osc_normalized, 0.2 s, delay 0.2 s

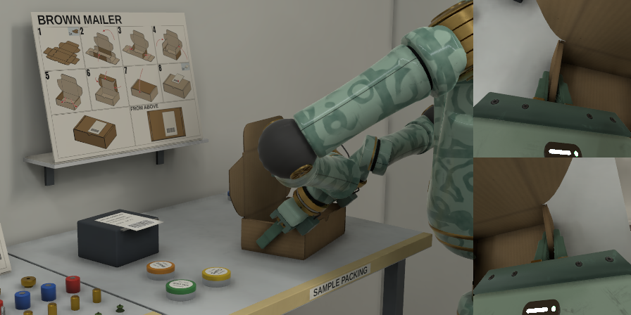R 449 -118 839, 72 -3 -69, -4 -100 0, 9. L 454 91 828, 69 -2 -72, -3 -100 0, 14. Base. Camera -176 1432 1280, 45 -87 -19, -89 -46 1

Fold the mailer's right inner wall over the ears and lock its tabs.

[0.001, -0.007, -0.045, 0.000, 0.000, 0.000, 0.85, 0.000, 0.000, 0.000, 0.000, 0.000, 0.000, 0.75, 0.000, 0.000, 0.000]
